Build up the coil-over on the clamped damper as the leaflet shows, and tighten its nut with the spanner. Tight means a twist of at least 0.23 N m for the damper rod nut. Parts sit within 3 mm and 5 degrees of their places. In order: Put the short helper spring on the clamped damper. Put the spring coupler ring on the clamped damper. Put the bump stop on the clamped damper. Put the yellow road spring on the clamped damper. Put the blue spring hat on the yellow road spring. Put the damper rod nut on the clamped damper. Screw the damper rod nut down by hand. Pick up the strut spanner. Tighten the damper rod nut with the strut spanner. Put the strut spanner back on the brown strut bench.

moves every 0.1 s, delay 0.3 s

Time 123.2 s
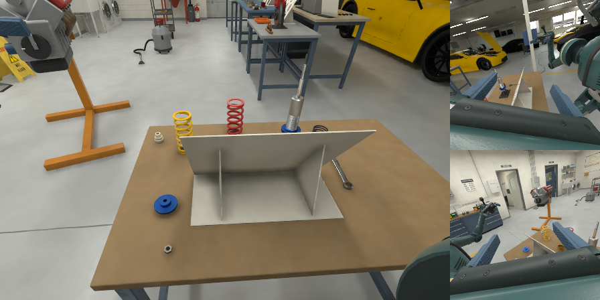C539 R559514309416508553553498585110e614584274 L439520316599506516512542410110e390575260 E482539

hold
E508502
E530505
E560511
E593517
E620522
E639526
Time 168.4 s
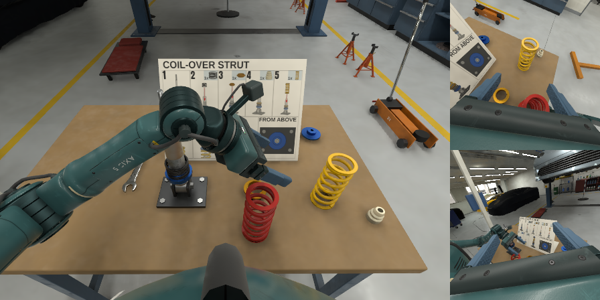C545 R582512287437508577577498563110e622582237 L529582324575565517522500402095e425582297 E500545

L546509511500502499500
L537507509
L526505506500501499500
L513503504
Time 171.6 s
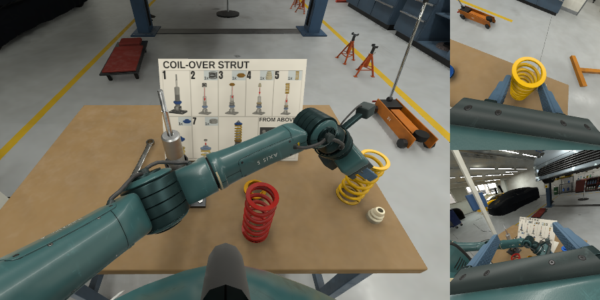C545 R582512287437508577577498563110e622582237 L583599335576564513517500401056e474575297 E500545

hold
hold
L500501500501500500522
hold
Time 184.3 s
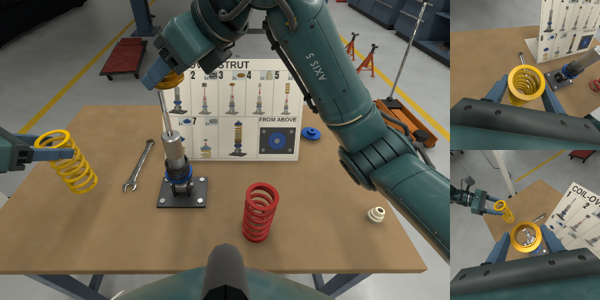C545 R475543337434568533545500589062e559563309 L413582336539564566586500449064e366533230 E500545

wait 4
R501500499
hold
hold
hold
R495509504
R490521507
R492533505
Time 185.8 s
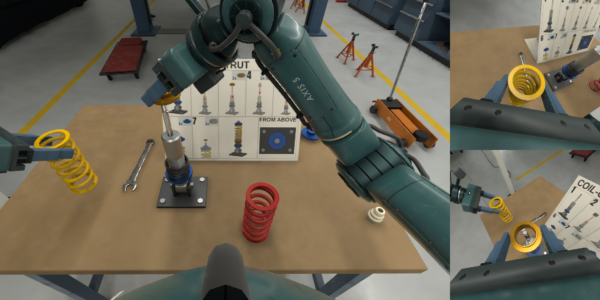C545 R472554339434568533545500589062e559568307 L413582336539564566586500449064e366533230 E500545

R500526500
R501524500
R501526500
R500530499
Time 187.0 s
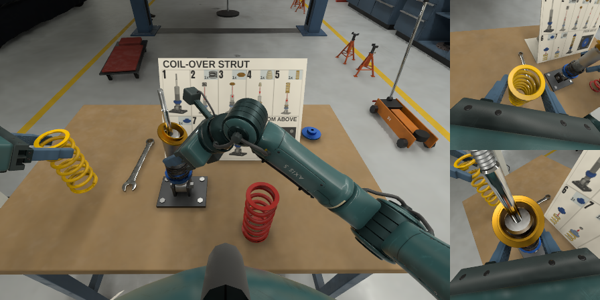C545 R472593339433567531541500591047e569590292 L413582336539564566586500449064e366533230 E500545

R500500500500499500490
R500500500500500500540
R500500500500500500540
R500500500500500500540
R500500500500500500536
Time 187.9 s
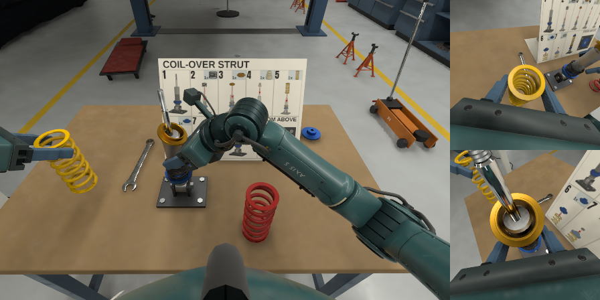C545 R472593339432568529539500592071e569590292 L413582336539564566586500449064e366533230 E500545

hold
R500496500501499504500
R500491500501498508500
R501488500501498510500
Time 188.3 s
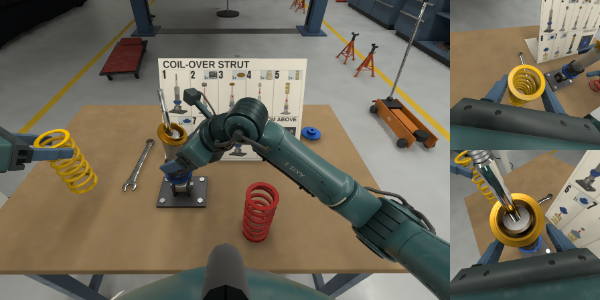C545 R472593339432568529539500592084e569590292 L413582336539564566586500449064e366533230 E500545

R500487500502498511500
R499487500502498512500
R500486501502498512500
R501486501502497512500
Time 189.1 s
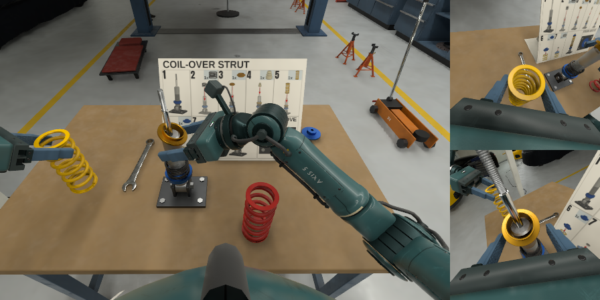C545 R472583339414543526532506595084e574594287 L413582336539564566586500449064e366533230 E500545

R501490500501498509500
R500494500501498506500
R500497500
hold
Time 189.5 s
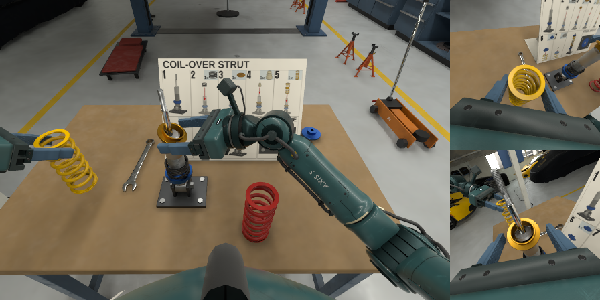C545 R472578339407527524527509596084e575597283 L413582336539564566586500449064e366533230 E500545

R500500500500500500460
R500500500500500500460
R500500499500500500460
R500500499500500500460
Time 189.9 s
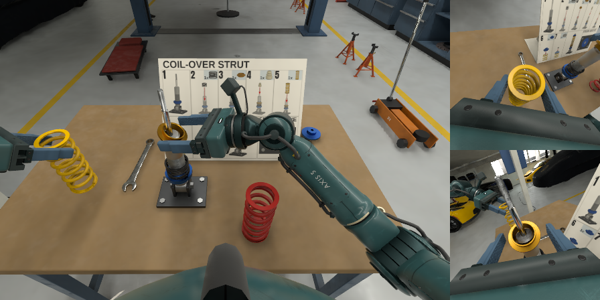C545 R472577339406523523526509596084e575598283 L413582336539564566586500449064e366533230 E500545

R500500500500501500460
R501500502500501500490
R501500502500500500490
R501500502500500500490
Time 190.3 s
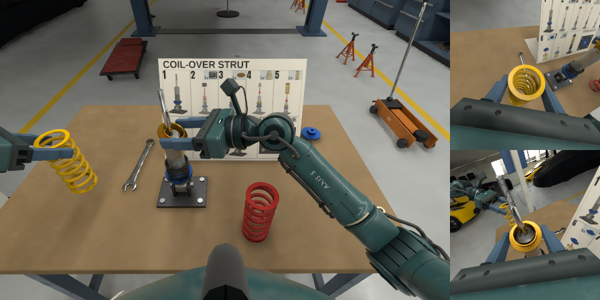C545 R471577339405523523526509596062e575598283 L413582336539564566586500449064e366533230 E500545

hold
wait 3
R501498502500501496500
R500495502499501491500
R499494501499500487500
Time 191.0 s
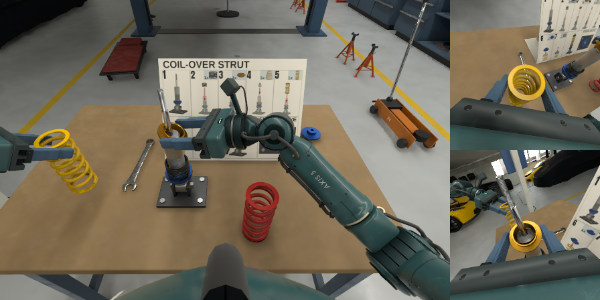C545 R471577339405523523525509596062e575598283 L413582336539564566586500449064e366533230 E500545

R498494500499500484500
R497496500499500482500
R498497500499500481500
R498499500499500483500
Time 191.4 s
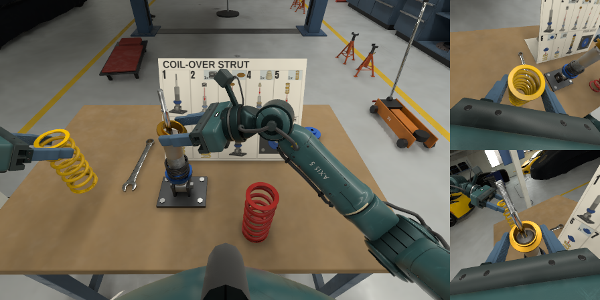C545 R471575339409535523527507596062e574593288 L413582336539564566586500449064e366533230 E500545

R499499500499500486500
R500499500499500491500
hold
hold
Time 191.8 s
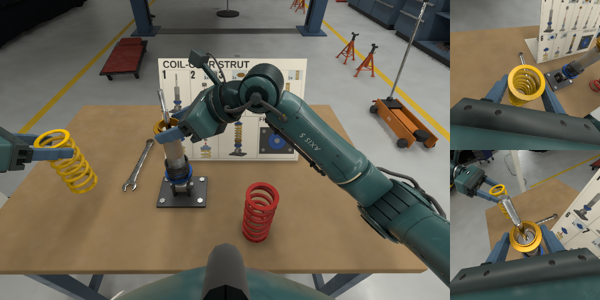C545 R470574339422558522528502596062e570582298 L413582336539564566586500449064e366533230 E500545

hold
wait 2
R499505498
R499509497
R499512498
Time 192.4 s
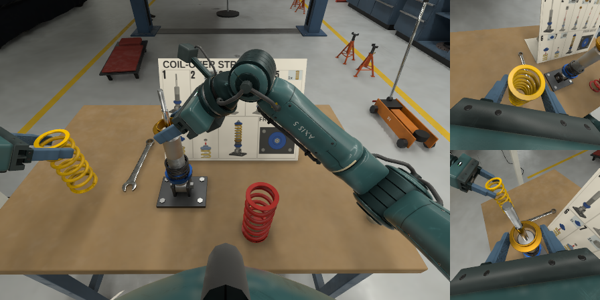C545 R470574340427565522528500596062e569578301 L413582336539564566586500449064e366533230 E500545

R500513499
R499517499
R499519499
R499528499e501516489
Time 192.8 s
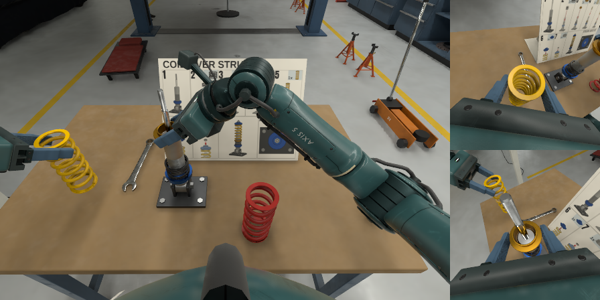C545 R470577339427564522529500596062e569580300 L413582336539564566586500449064e366533230 E500545

R498542499
R498530499
R498526499500499500500
R498518499500496500500
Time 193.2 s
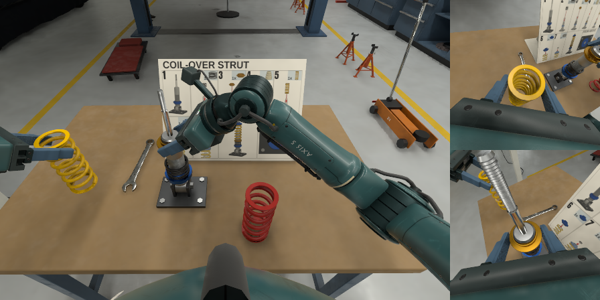C545 R470586339427564522529500596062e570585296 L413582336539564566586500449064e366533230 E500545

R498511499500493500500
R498507499500491500500
R499508499500490500500
R498509499499491500500
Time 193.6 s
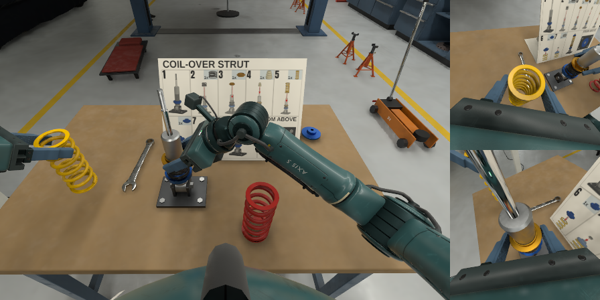C545 R470597339426564519525500597062e571589293 L413582336539564566586500449064e365533230 E500545

R499510499499491499500
R499509499499490498500
R500509499499491498500
hold
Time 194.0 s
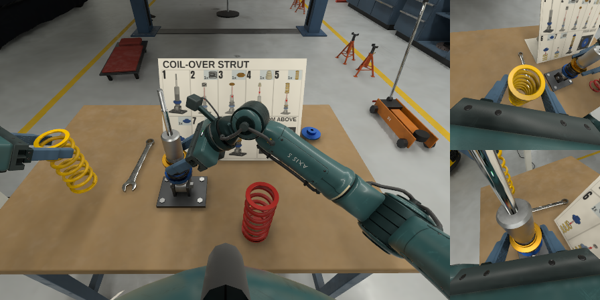C545 R470597339423563510513500599062e571588294 L413582336539564566586500449064e365533230 E500545

hold
R500508500500498498500
hold
hold
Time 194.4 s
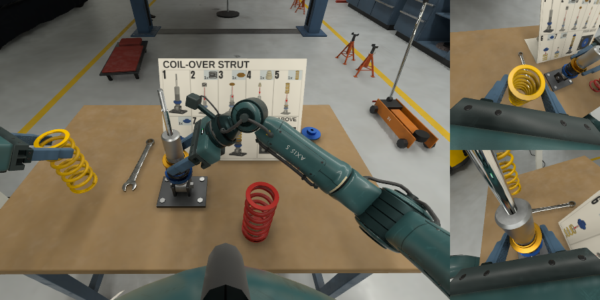C545 R470598339422563502502500600061e570586295 L413582336539564566586500449064e365533231 E500545

R501508500499499499519
hold
hold
hold
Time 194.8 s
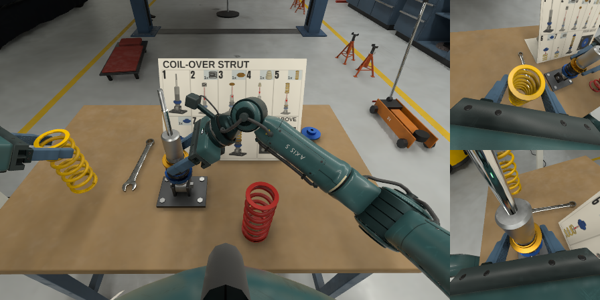C545 R470598339423563501501500600061e570586295 L413582336539564566586500449064e365533231 E500545

hold
hold
hold
hold
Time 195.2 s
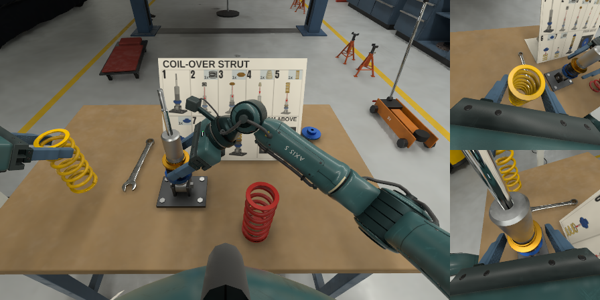C545 R470600339423564500501501600080e570587295 L413582336539564566586500449064e366533230 E500545

R500496500502500501500
R501493500503501503500
R502492500503501504500
R501493500503500504500
R500496500502500502500
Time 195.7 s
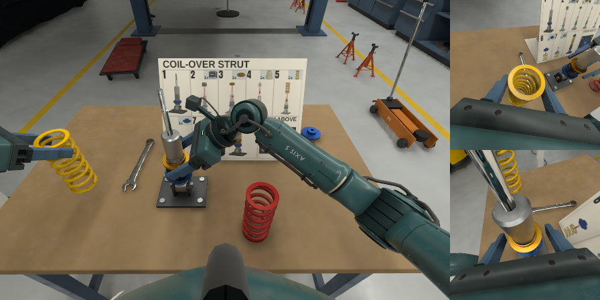C545 R470598339422562502501498600080e571587294 L413582336539564566586500449064e366533230 E500545

R500499500
hold
R500500500500500500460
R500500500500500501460
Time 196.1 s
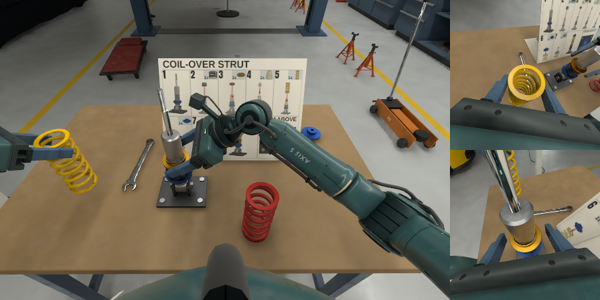C545 R470596339420560504502496600080e572588294 L413582336539564566586500449064e366533230 E500545

R500500500500500501460
R501500500500500500460
R501500500500500500460
R501500501500500500490
R501499500500500499490
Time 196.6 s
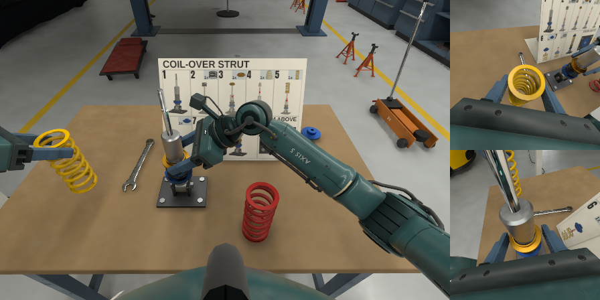C545 R470596339419559504502496600063e572588293 L413582336539564566586500449064e366533230 E500545

R501498500498500496490
R501497500496500495500
R501497500496500496500
R502497499498501498500
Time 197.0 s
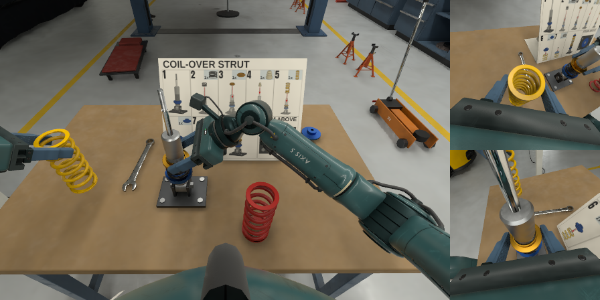C545 R470596339420560503501496600060e571587294 L413582336539564566586500449064e366533230 E500545

R502499499500503500500
R502501499500505501500
R501502499500507500500
R501502499500507499500
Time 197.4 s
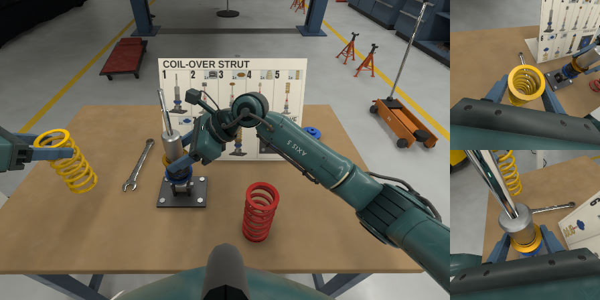C545 R471595338423564501502501600060e571585296 L413582336539564566586500449064e366533230 E500545

R502502500500506500500
R503502500499507500500
R502503500499507499500
R502503500500507499500
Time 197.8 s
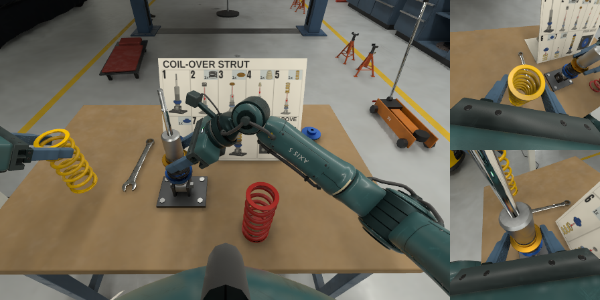C545 R470596339423564509511500599060e572587294 L413582336539564566586500449064e366533230 E500545

R501502500500507500500
R501502500500507500500
R501503500499507500500
R500504500499506500500
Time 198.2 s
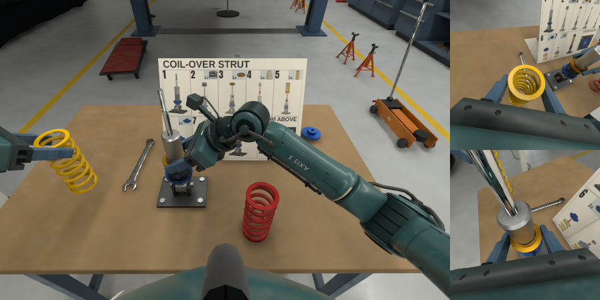C545 R471597339425563518523500597060e573589293 L413582336539564566586500449064e366533230 E500545

R500504500500505499500
R500503500500505499500
R501503499499503500500
hold
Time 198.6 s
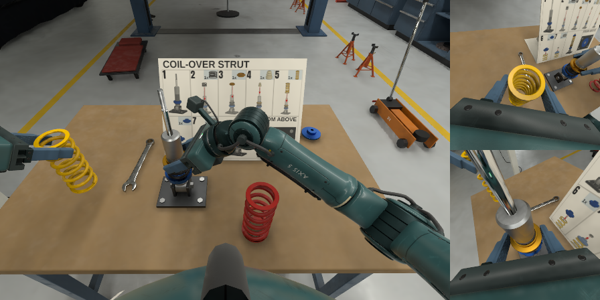C545 R470597339426563524531500595060e572590292 L413582336539564566586500449064e366533230 E500545

hold
R500502500499500499518
hold
hold
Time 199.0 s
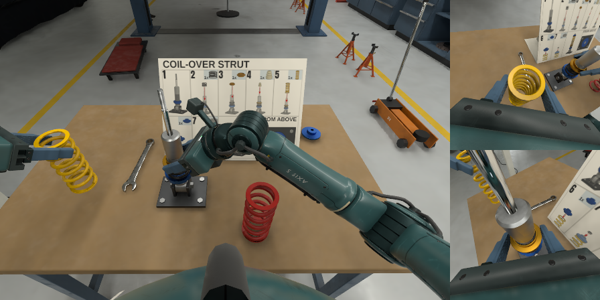C545 R471597339427563528536500593060e572591291 L413582336539564566586500449064e366533230 E500545

hold
hold
hold
R511493496
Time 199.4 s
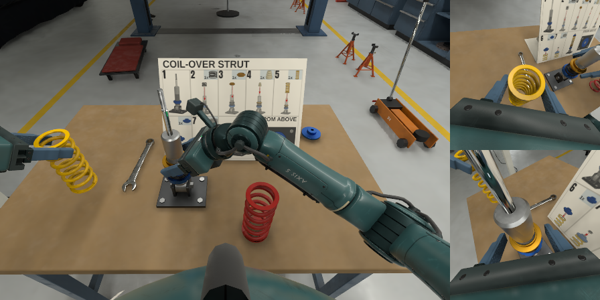C545 R471598339428564527536501593078e572591291 L413582336539564566586500449064e366533230 E500545

R523485491
R530480489
R533479490500501500484
R539480496500504500500
R544484504500507499500
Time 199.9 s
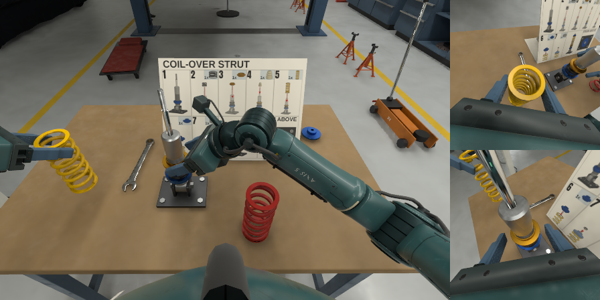C545 R475595338428564527536501593078e576590290 L413582336539564566586500449064e366533230 E500545

R547489512499511499500
R549494517499514500500
R550499513500515500500
R551504506500515499500
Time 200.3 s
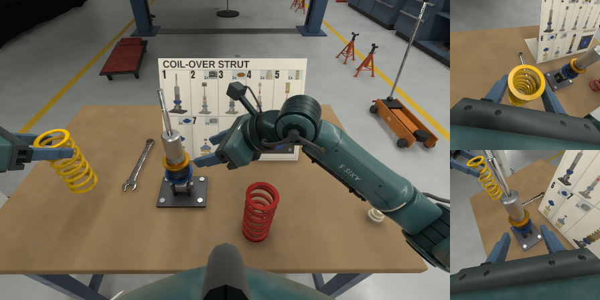C545 R492586336430564532541500591062e589587287 L413582336539564566586500449064e366533230 E500545

R551509497499515499500
R550513490499515499500
R549516487500515499500
R547517485499515500500
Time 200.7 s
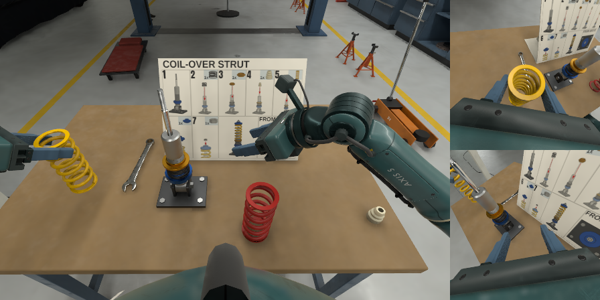C545 R515586341439565546561500580062e604584278 L413582336539564566586500449064e366533230 E500545

R547518484499515500500
R548518484499514499500
R548517484499514499500
R545516485499514500500
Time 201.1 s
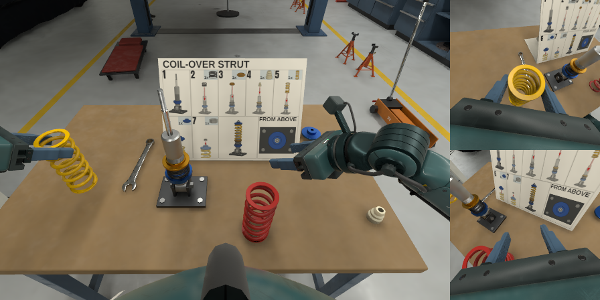C545 R536592335452566558577501563062e618581259 L413582336539564566586500449064e366533230 E500545

R532512488499510500500
R520508492499506500500
R515506495500505499500e506476495
R514505495500504499500e506475496
